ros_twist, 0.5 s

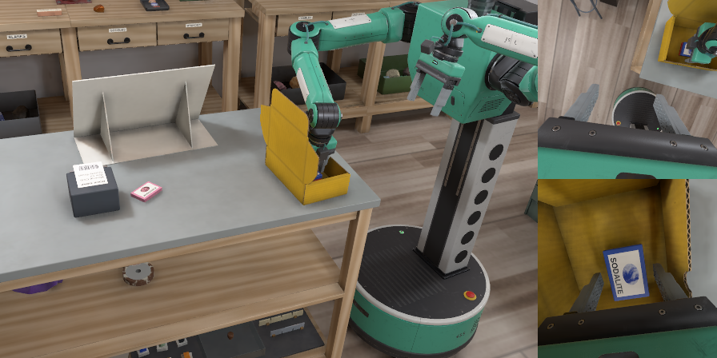R 594 5 889, 0 -19 -98, -100 0 0, 73. L 445 249 1203, 26 0 -97, 0 -100 0, 80. Base. Camera 1441 1205 1823, -42 -72 -56, -88 47 7

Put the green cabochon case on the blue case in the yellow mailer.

right_twist: {linear: {x: -0.007, y: -0.028, z: 0.120}, angular: {x: 0.00, y: 0.00, z: 0.10}}
right_gripper: {position: 0.073}
left_twist: {linear: {x: 0.000, y: 0.000, z: 0.000}, angular: {x: 0.00, y: 0.00, z: 0.00}}
left_gripper: {position: 0.080}
cmd_vel: {linear: {x: 0.000, y: 0.000}, angular: {z: 0.000}}
